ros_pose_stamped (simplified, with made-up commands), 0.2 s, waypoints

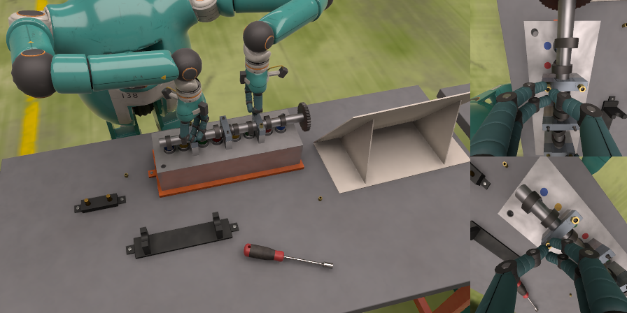R 386 76 173, 0 0 -100, -62 79 0, 0, tips 0 -9 145, 12 10 147, -12 2 144. L 356 261 173, 0 -1 -100, 98 -21 0, 0, tips 0 8 144, 12 -10 147, -12 -2 144. Base. Camera 1097 -94 991, -58 23 -78, 38 92 -1
right_pose: {position: {x: 0.3855, y: 0.0756, z: 0.1728}, orientation: {x: -0.326, y: 0.945, z: -0.001, w: 0.000}}
right_gripper: {position: 0.0000}
right_thumb: {thumb_x: 0.0000, thumb_y: -0.0089, thumb_z: 0.1445}
right_index: {index_x: 0.0115, index_y: 0.0096, index_z: 0.1473}
right_middle: {middle_x: -0.0115, middle_y: 0.0021, middle_z: 0.1444}
left_pose: {position: {x: 0.3559, y: 0.2614, z: 0.1730}, orientation: {x: 0.778, y: 0.628, z: -0.004, w: 0.006}}
left_gripper: {position: 0.0000}
left_thumb: {thumb_x: 0.0000, thumb_y: 0.0085, thumb_z: 0.1444}
left_index: {index_x: 0.0115, index_y: -0.0103, index_z: 0.1467}
left_middle: {middle_x: -0.0115, middle_y: -0.0023, middle_z: 0.1442}
base: {forward: 0.0000, left: 0.0000, turn_left: 0.000}

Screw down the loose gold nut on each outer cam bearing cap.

right_pose: {position: {x: 0.3866, y: 0.0727, z: 0.1725}, orientation: {x: -0.078, y: 0.997, z: -0.001, w: 0.000}}
right_thumb: {thumb_x: 0.0000, thumb_y: -0.0037, thumb_z: 0.1421}
right_index: {index_x: 0.0115, index_y: 0.0008, index_z: 0.1435}
right_middle: {middle_x: -0.0115, middle_y: 0.0017, middle_z: 0.1436}
left_pose: {position: {x: 0.3525, y: 0.2629, z: 0.1723}, orientation: {x: 0.909, y: 0.416, z: -0.005, w: 0.004}}
left_thumb: {thumb_x: 0.0000, thumb_y: 0.0026, thumb_z: 0.1419}
left_index: {index_x: 0.0115, index_y: -0.0030, index_z: 0.1438}
left_middle: {middle_x: -0.0115, middle_y: -0.0012, middle_z: 0.1437}
base: {forward: -0.0001, left: 0.0001, turn_left: 0.000}
